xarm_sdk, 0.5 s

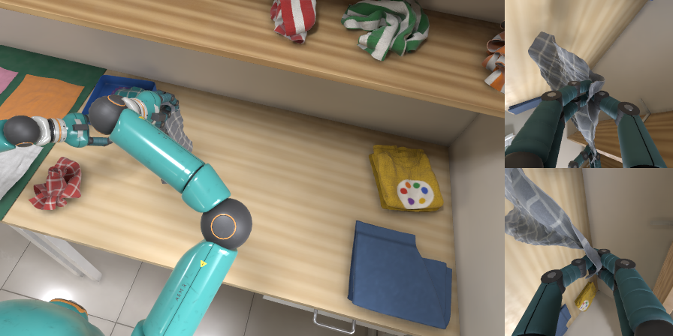R 646 -92 1165, 74 -12 -66, 66 -9 75, 0, tips 0 -1 144, 12 3 148, -12 3 147. L 628 74 1041, 63 -56 -54, 77 40 50, 0, tips 0 5 145, 12 -2 146, -12 -2 147. Base. Camera 111 -402 1842, 53 9 -84, 25 -97 6
right.set_servo_cartesian([646.1, -92.0, 1164.9, 131.7, 1.0, 81.4])
right.set_gripper_position(0)
right.move_thumb(0.0, -0.9, 144.3)
right.move_index(11.5, 3.4, 147.6)
right.move_middle(-11.5, 3.5, 147.2)
left.set_servo_cartesian([628.2, 73.7, 1040.5, 137.1, 42.8, 85.0])
left.set_gripper_position(0)
left.move_thumb(0.0, 4.6, 144.8)
left.move_index(11.5, -2.3, 146.1)
left.move_middle(-11.5, -2.1, 146.6)
base.move(0.0, 0.0, 0.0)

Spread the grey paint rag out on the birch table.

right.set_servo_cartesian([654.3, -108.2, 1149.4, 132.6, -2.1, 89.9])
right.move_thumb(0.0, 26.1, 125.6)
right.move_index(11.5, -21.2, 131.7)
right.move_middle(-11.5, -21.3, 132.6)
left.set_servo_cartesian([642.0, 92.2, 1082.4, 134.2, 25.0, 85.3])
left.set_gripper_position(1)
left.move_thumb(0.0, -23.6, 125.8)
left.move_index(11.5, 20.4, 132.8)
left.move_middle(-11.5, 21.6, 132.3)
